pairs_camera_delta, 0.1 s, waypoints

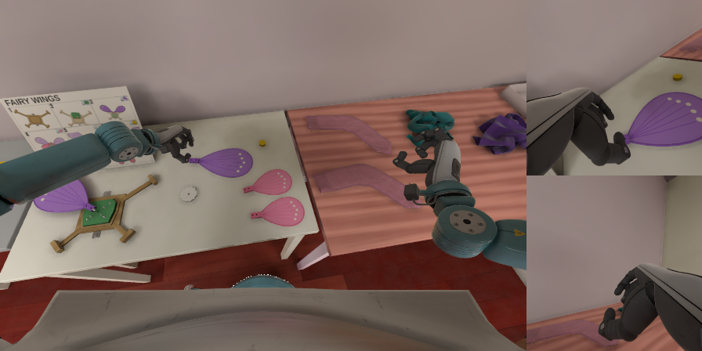R 344 -71 479, -20 -40 89, 64 -75 -19, 17, tips 17 25 106, 17 70 108, 6 44 74. L -232 -76 642, 34 47 82, -3 87 -49, 16, tips 18 -25 107, 17 -69 108, 6 -43 74. Base. Head 0 60. Camera 575, 0 -50 -87

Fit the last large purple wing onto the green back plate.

R: position x=-1 y=+0 z=+0 rotation rx=-0.3 ry=+0.2 rz=+0.1 grip=+1 thumb thumb_x=+0 thumb_y=-1 thumb_z=+0 index index_x=+0 index_y=+0 index_z=+0 middle middle_x=+0 middle_y=+0 middle_z=+0 | L: position x=+2 y=+11 z=+23 rotation rx=-1.0 ry=+0.3 rz=+0.4 grip=+1 thumb thumb_x=-1 thumb_y=-1 thumb_z=-1 index index_x=+0 index_y=+0 index_z=+0 middle middle_x=+0 middle_y=+0 middle_z=+0 | base forward=+0 left=-1 turn_left=+0.0 | head pan=-0.1 tilt=+0.0
